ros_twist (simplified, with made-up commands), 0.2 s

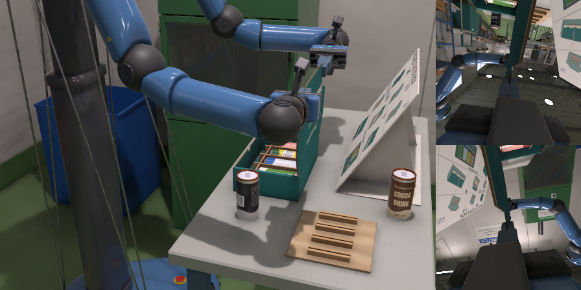R 547 -108 1106, 1 100 -10, -100 1 -2, 2. L 548 97 1106, 0 -99 -10, 100 -1 2, 2. Base. Camera 725 -1092 1447, -33 85 -42, 94 35 -2

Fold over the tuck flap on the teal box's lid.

right_twist: {linear: {x: -0.014, y: 0.000, z: 0.000}, angular: {x: 0.00, y: -0.18, z: -0.01}}
right_gripper: {position: 0.000}
left_twist: {linear: {x: -0.010, y: -0.001, z: -0.003}, angular: {x: 0.00, y: -0.20, z: -0.01}}
left_gripper: {position: 0.000}
cmd_vel: {linear: {x: 0.000, y: 0.000}, angular: {z: 0.00}}
